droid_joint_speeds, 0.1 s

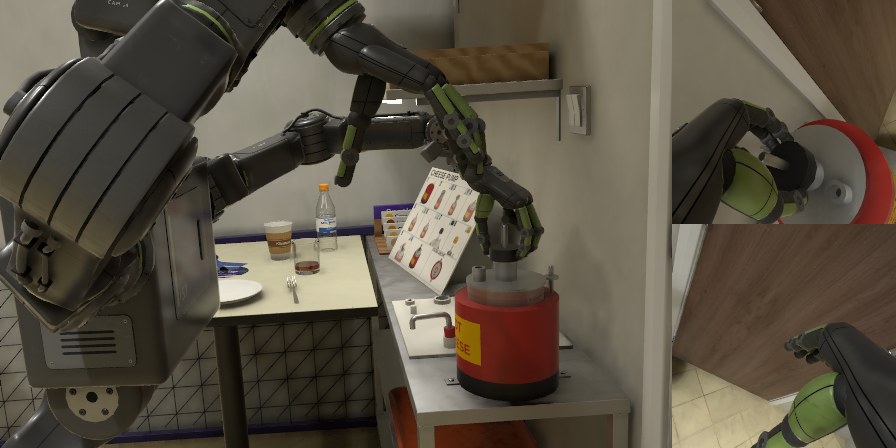R joints 128 55 -75 116 -83 104 -118, 378 -210 425, 0 0 -100, 100 0 0, 96, tips 15 -12 123, 21 106 124, 4 106 125, -13 107 122, -28 104 102. L joints 113 56 -108 92 102 -54 1, 552 256 230, -1 0 -100, -84 54 0, 44, tips 15 -17 124, 24 -76 125, 6 -76 125, -10 -42 56, -22 -42 51. Torso joints 339. Base. Camera 356 -836 501, -7 98 -19, 100 6 -6

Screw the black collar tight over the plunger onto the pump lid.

[-0.06, 0.06, -0.02, 0.11, -0.04, -0.06, 0.04, 0.00, 0.000, 0.000, 0.000, 0.000, 0.000, 0.000, 0.000, 0.000, 0.000, 0.000, 0.000, 0.000, 0.000, 0.000, 0.000, -1.15, -0.26, 1.49, -0.87, 0.55, -1.07, -2.27, 0.69, 0.000, 0.000, 0.000, 0.000, 0.000, 0.000, 0.000, 0.000, 0.000, 0.000, 0.000, 0.000, 0.000, 0.000, 0.000, 0.036, 0.000, 0.000, 0.00]
